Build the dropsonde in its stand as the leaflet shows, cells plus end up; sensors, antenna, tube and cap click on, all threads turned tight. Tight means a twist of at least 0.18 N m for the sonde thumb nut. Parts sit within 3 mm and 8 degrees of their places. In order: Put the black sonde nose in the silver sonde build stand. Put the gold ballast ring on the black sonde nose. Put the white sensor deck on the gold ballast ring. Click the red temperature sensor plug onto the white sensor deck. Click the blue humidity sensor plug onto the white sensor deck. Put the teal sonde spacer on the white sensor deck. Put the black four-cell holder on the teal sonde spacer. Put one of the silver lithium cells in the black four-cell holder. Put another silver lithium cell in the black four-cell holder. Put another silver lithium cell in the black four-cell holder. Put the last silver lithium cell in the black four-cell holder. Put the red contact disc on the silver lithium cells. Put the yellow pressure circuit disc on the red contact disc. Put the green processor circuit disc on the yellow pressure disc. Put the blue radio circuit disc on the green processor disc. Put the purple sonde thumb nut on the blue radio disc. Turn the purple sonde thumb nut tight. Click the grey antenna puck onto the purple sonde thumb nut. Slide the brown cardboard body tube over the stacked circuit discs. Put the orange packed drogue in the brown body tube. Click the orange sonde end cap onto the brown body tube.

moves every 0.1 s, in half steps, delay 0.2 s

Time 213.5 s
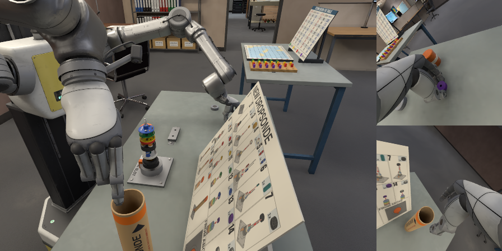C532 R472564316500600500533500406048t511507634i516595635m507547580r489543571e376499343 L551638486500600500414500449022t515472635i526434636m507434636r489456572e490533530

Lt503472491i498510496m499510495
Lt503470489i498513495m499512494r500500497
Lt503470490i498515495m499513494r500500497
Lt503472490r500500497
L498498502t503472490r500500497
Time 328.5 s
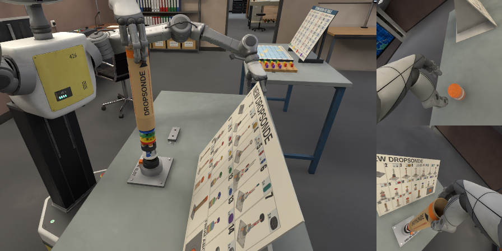C532 R467538404500600501536501407050t513516634i525582635m507582635r489547560e386474378 L576608499501600500464500593062t512488633i526410635m507410636r489457571e489541548

R496506499t499523496
R498504498t499523496
R498504498t499523496
R496504499t499523496
R496506499t499523496
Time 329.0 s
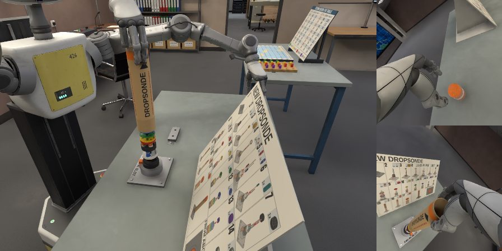C532 R467539404500600500536500407050t513516634i526582635m507582635r489547560e386473379 L576608499501600500464500593062t512488633i526410635m507410636r489457571e489541548

R498508498t499523496m500490498
R498510498t499523496
R496510499t499523496
R496508499t498523496m500489497
R496508499t498523496
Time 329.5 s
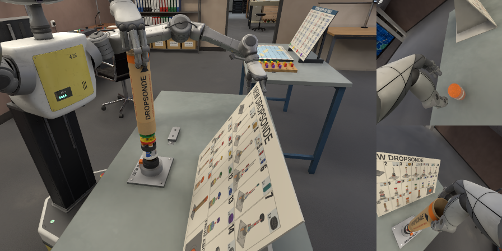C532 R467541404500600499536499407050t513516634i526582635m507583636r489547560e387474379 L576608499501600500464500593062t512488633i526410635m507410636r489457571e489541548

R498510500t498523496
R498510500t498523496
R498508498t498523496
R496508499t498523496
R496510499t498523496
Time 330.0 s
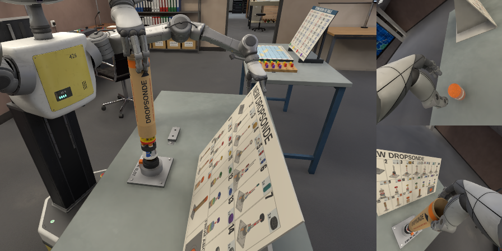C532 R467544404500600500536500407050t513516634i526582635m507582635r489547560e388474378 L576608499501600500464500593062t512488633i526410635m507410636r489457571e489541548

R496510499t498523496
R498510498t498523496
R498510498t498523496
R498510498t498523496
R496512499t498523496
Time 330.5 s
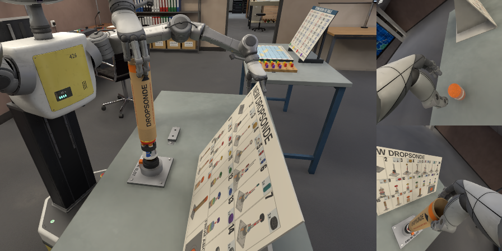C532 R467547404500600499536499407050t513516634i526582635m507582635r489547560e389475378 L576608499501600500464500593062t512488633i526410635m507410636r489457571e489541548

R497514497t498523496
R498508498t498523496
R496508499t498523496
R496508501t498523496
R496508499t498523496
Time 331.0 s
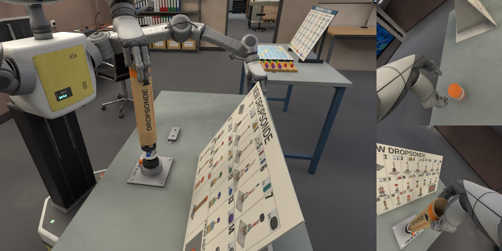C532 R467551404500600500536500407050t513516634i526582635m507582635r489547560e390476378 L576608498501600500464500593062t512488633i526410635m507410636r489457571e489541548

R496510499t498523496
R498510498t498523496
R498510498t498523496
R498510498t498523496
R496508499t498523496e508500507
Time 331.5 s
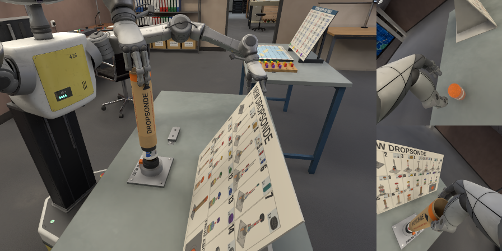C532 R467554404500600500536500407050t513516634i526582635m507582635r489547560e391477377 L576608499501600500464500593062t512488633i526410635m507410636r489457571e489541548

R496508499t498523496
R496510499t498523496
R498510498t498523496
R498510498t498523496
R498510498t498523496
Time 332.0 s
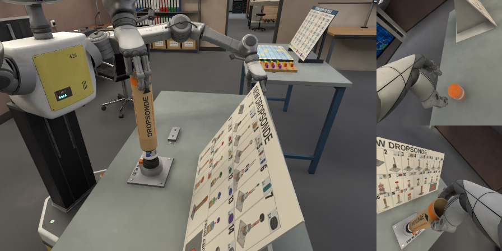C532 R467557404500600500536499407050t513516634i526582635m507582635r489547560e392477378 L576608499501600500464500593062t512488633i526410635m507410636r489457571e489541548

R498510500t498523496
R496508501t498523496
R496508499t498523496m500490498
R496508499t498523496
R498510498t498523496
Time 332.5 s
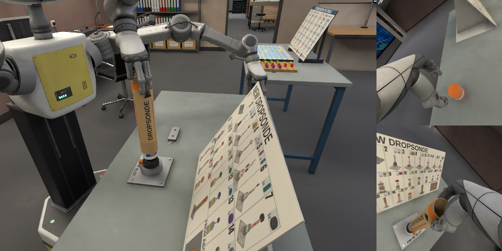C532 R467560404500600499536500407050t513516634i526582635m507582635r489547560e394478378 L576608499501600500464500593062t512488633i526410635m507410636r489457571e489541548

R498510498t498523496
R498510498t498523496
R496510499t498523496
R496510499t498523496
R498508498t498523496
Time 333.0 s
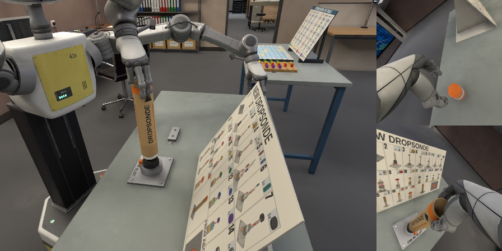C532 R467563404500600499536500407050t513516634i526582635m508583636r489547560e395479377 L576608499501600500464500593062t512488633i526410635m507410636r489457571e489541548

R498508498t498523496
R498510498t498523496
R498510500t498523496
R496508501t498523496
R496508499t498523496
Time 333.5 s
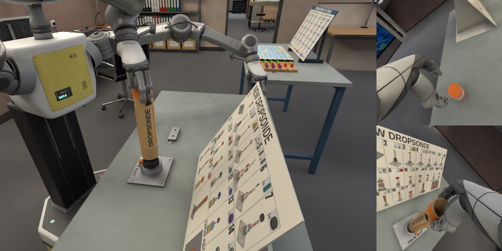C532 R467566404500600500536500407050t513516634i526582635m508583636r489547560e396480377 L576608499501600500464500593062t512488633i526410635m507410636r489457571e489541548

R496510499t498523496
R498510498t498523496
R498510498t498523496
R498510498t498523496
Rt498523496
